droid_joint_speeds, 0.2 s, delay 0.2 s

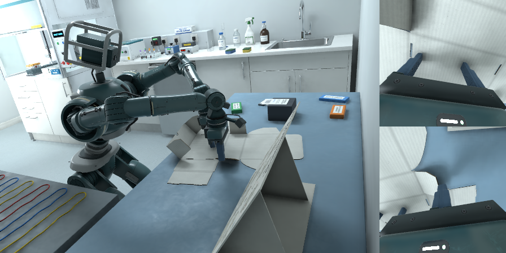R joints 110 30 -117 61 -67 84 -153, 591 -260 55, 1 -1 -100, -4 -100 1, 0. L joints 112 0 -119 72 113 -68 63, 522 -38 16, 15 0 -99, -2 -100 0, 96. Torso joints 244. Base. Camera 792 -1138 546, -30 88 -37, 95 26 -15

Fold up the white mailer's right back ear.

[-0.07, -0.18, 0.12, -0.05, 0.07, -0.04, 0.16, 1.00, -0.01, -0.01, 0.00, -0.03, 0.00, -0.01, -0.02, 0.13, -0.001, 0.000, 0.000, 0.00]
